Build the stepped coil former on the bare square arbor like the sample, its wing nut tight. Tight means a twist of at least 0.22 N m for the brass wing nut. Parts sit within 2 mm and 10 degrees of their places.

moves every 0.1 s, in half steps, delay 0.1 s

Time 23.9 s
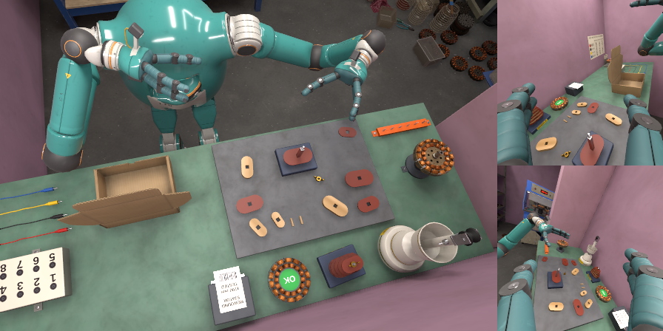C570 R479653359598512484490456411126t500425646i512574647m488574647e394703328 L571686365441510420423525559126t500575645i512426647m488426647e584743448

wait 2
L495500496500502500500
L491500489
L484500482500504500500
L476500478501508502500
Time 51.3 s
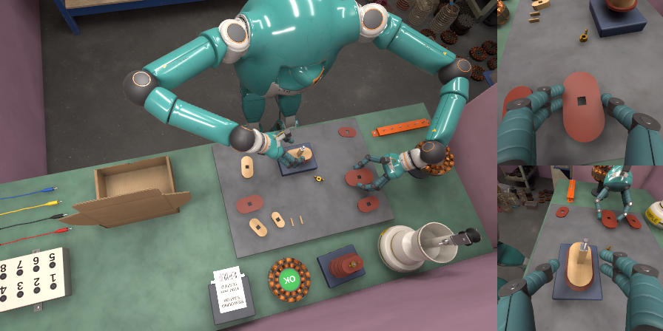C570 R555738352577563512526487404060t500461645i512537647m488538646e442686373 L619757334433573487493511599052t500539646i512471646m488468647e686707410

R412452500503528501500 L497482499t500477494i500512497m500522494
R412452500501528502500 L489460502t500484497i500503501m500522496
R412450500501528502500 L471442510499498498500t500493500i500494504m500519497e500466500
R410452501503528501500 L450432516t500497501i500491504m500515498e497458495
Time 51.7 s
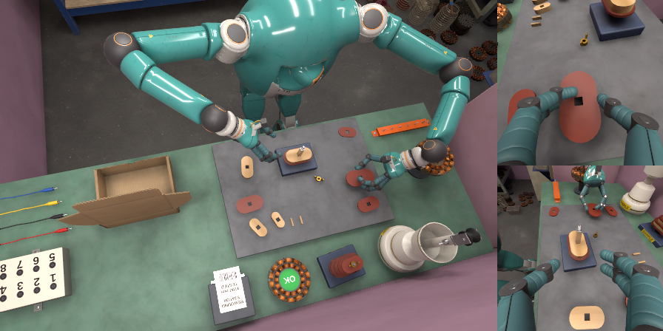C570 R536727351577563496505488401059t500461645i512537647m488538646e430678396 L618753334433573487493512599039t500533644i512488642m488465647e686705411

R413452502503528501500 L438428519t500498500i500491502m500513498e493460490
R413454502503528501500 L434428519t500498499i500493501m500511498e490464488
R412450500501528502500e494498597 L432426520501498502500t500498500i500495501m500510499
R412450500501528502500 L429428520t500495499i500499500m500511498
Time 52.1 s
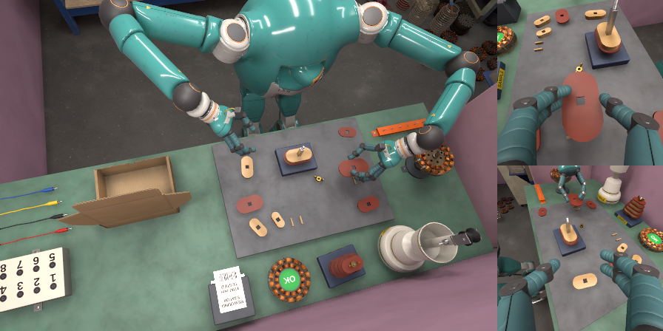C570 R517717351575564481484490402059t500461645i512537647m488538646e426673420 L606738338434574486492512599047t500537645i512479645m488467647e685697409

R413454499503528501500 L423444524t500490498i500503499m500513497
R416454500501528502500 L414452525500498500500t500485497i500506498m500515496
R429462501501522502500 L410474528
R448470501500516500500 L407490530500498500500t500488498m500516496e466480463
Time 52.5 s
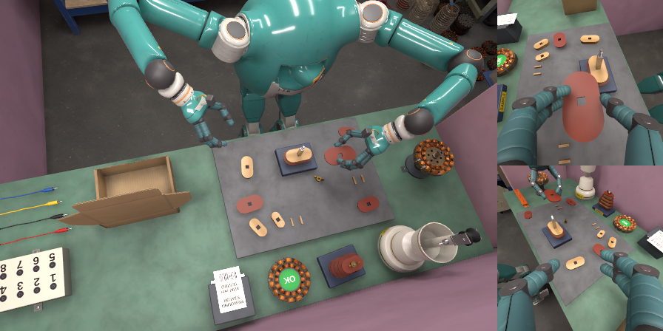C570 R498706350568565466464490407059t500461645i512537647m488538646e427673438 L589725343434573485491512599046t500537645i512480645m488468647e681690404

R473484499500510500500 L408504527t500490499i500500501m500515497e459478460
R490494499 L414510525501498502500t500491499i500499501m500514497e458484461
L432510520t500492499i500498501m500513497
L453508516500498500500t500493499i500498500
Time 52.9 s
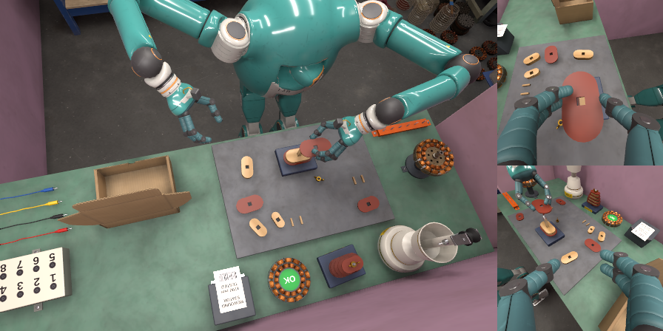C570 R490702350565565461456490411059t500461645i512537647m488538646e428673444 L569724349434573485490511599045t500537645i512481645m488467647e672686395

L477504508t500494500i500497501m500512498
hold
L500500500t500493499i500499500m500513497
Lt500491498
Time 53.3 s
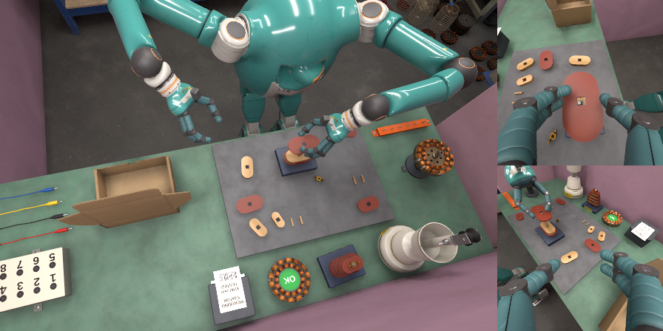C570 R490702350565565461456490411059t500461645i512537647m488538646e428673444 L563726351434573484489511599047t500538646i512479646m488468647e669685392

L502500499
L501504494502500499500i500501500
L502510492505500497500t500491499m500514497
L501518494
L501520497
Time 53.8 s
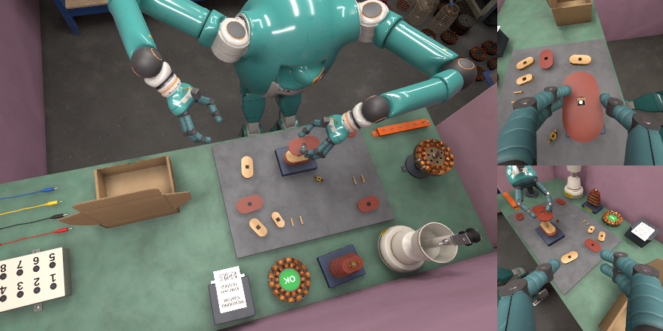C570 R490702350565565461456490411059t500461645i512537647m488538646e428673444 L563727350434574485489510599046t500537645i512479645m488468647e668685391

L500520500
L498518501m500513497
L499512498
L499506498t500492499
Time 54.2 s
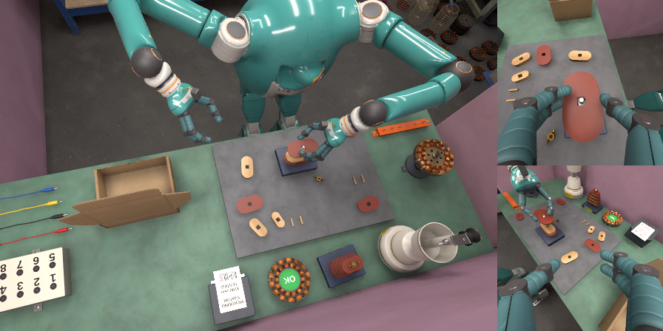C570 R491702350565565461456490411059t500461645i512537647m488538646e428673444 L563731349435574486489509599046t500537645i512480645m488468647e668688391

L502502499m500512497
L503502501
L502502503m500513497
L501502504
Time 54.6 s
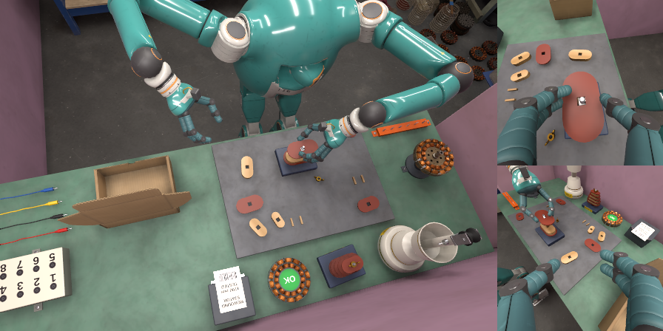C570 R490702350565565461456490411059t500461645i512537647m488538646e428673444 L563732349435574486489509599046t500537645i512480645m488468647e668688391

L498502501
L497502499
L497504499
L501506497
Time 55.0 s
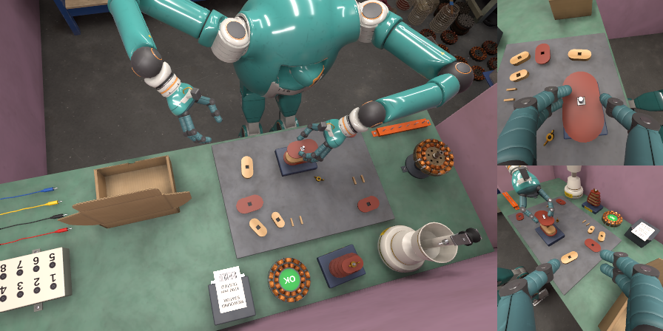C570 R490702350565565461456490411059t500461645i512537647m488538646e428673444 L563732350435574486489509599046t500537645i512480645m488468647e668688391

L502518499
L500530500
L500542500
L500542500
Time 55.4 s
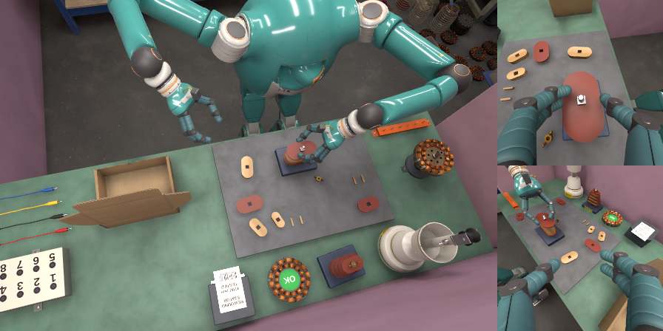C570 R490702350565565461456490411059t500461645i512537647m488538646e428673444 L563736349435575486489509599046t500537645i512480645m488468647e668690390

L501534502
L501520502e499502498
L500510500
R500500500 L500502500
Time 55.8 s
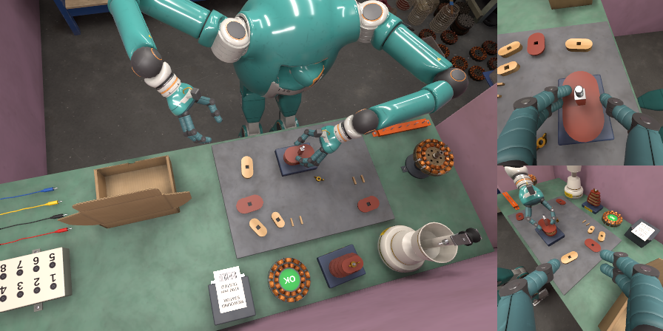C570 R491702350565565461456490411059t500461645i512537647m488538646e428673444 L563743350435575486489509599046t500537645i512480645m488468647e668694390

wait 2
Lt500493499m500510498
Lt500498500m500504500
Lt500501500i500499500m500499500
Lt500502500i500498500m500498500
Lt500503500i500496500m500497500
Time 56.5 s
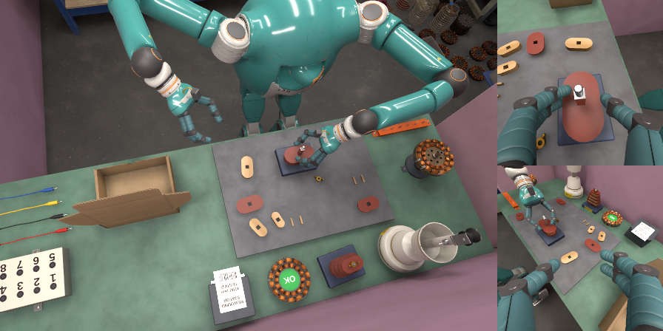C570 R491702350565565461456490411059t500461645i512537647m488538646e428674444 L563744350435575486489509599048t500539646i512479645m488467647e668693390

Lt500504500i500495500m500496500
Lt500511500i500479501m500489500
Lt500511500i500477501m500488500
Lt500506500i500481501
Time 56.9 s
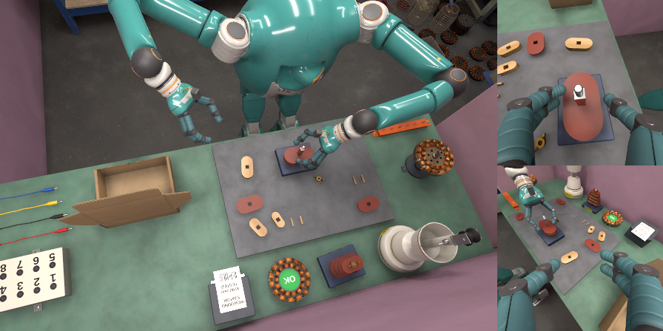C570 R491702350565565461456490411059t500461645i512537647m488538646e428674444 L563744349435575486489509599066t500546646i512467646m488459647e668693390

Lt500501500m500495499
Lt500499500i500496500
hold
Lt500499500
Li500499500
hold
L500498500
L499494498
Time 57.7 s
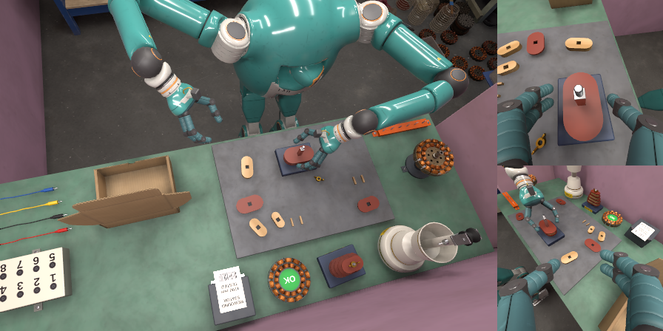C570 R491702350565565461456490411059t500461645i512537647m488538646e428674444 L563744349435575486489509599079t500549646i512453647m488452646e668693390

L494480499499498498500
L490468499497492499500
L478470500497480499500
L467480498496468501500
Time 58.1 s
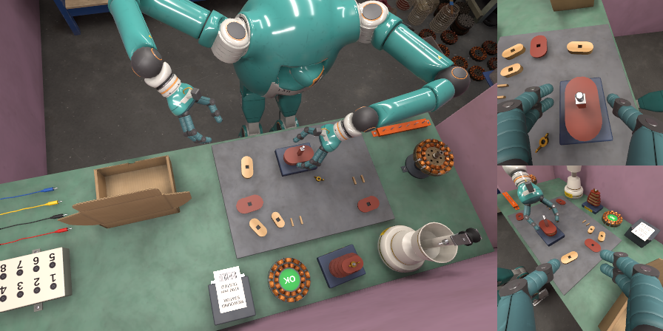C570 R491702350565565461456490411059t500461645i512537647m488538646e428674444 L562740349436575484486510599079t500549646i512452647m488452646e667691390

L460488497494464502500
L459490496495464503500
L459490496495464503500
L460492497494464502500e445490471
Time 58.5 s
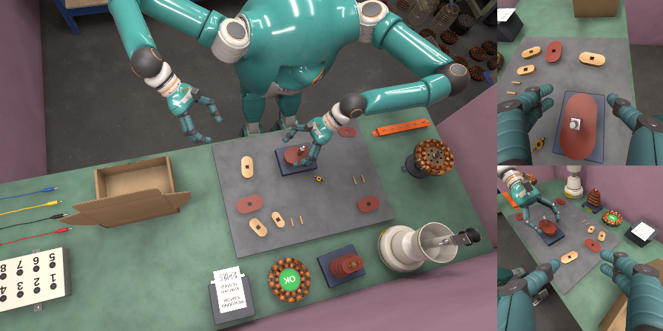C570 R490702350565565461456490411059t500461645i512537647m488538646e428674444 L554736348441573466463513592079t500549646i512452647m488452646e661685386

L460494497494464502500e437492470
L459496496495464503500
L459500496497464502500
L458498494494462502500
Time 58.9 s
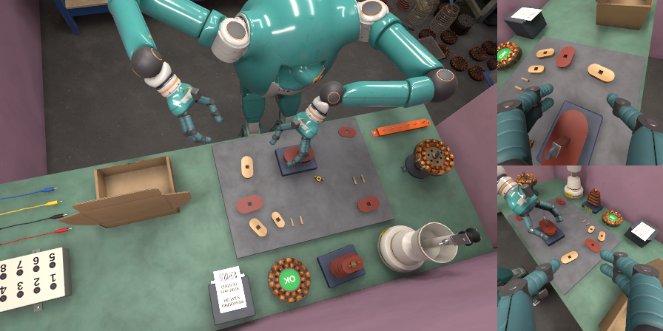C570 R491702350565565461456490411059t500461645i512537647m488538646e428673443 L546735347451571449440516579079t500549646i512452647m488452646e648684379

L459502496494462502500
L459506496494464502500
L459512496494464502500
L457518497494464502500
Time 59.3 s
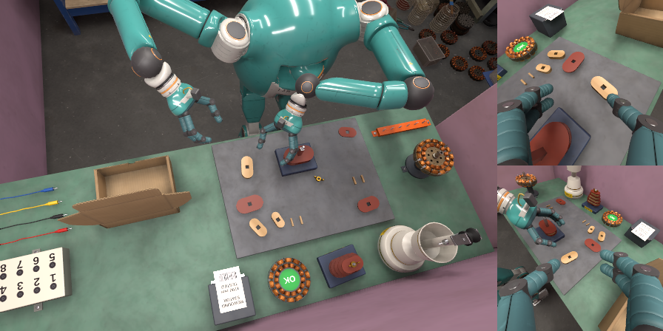C570 R490702350565565461456490411059t500461645i512537647m488538646e428673444 L537736346467568435421517559079t500549646i512452647m488452646e630685373

L457524497494466502500
L459528496494466502500
L459534496497464502500
L458538494495464503500
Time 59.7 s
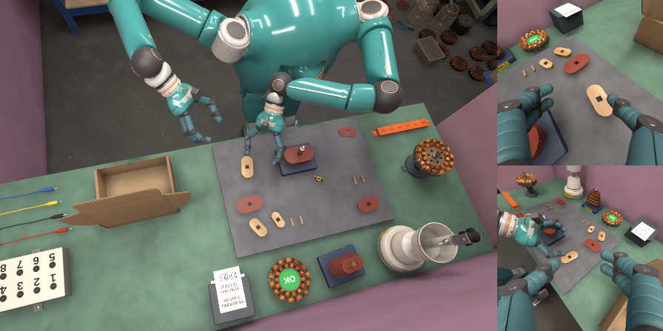C570 R491702350565565461456490411059t500461645i512537647m488538646e428673444 L528740345484565426408518535079t500549646i512452647m488452646e609689372

L461540495494466502500
L465536497496472501500
L478522500498484501500
hold
